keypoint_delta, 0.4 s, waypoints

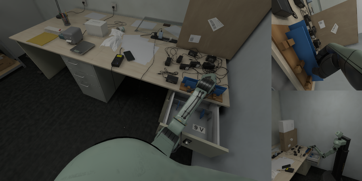R 519 617 516, 61 79 3, 24 -23 94, 13, tips 19 39 148, 31 71 150, 8 72 150, -13 48 80. Base. Head -18 52. Camera 858, 0 79 62, 100 0 0

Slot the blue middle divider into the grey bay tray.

R500501501504496513498502488t500507500i500492500m500492500r500500499 B500500500
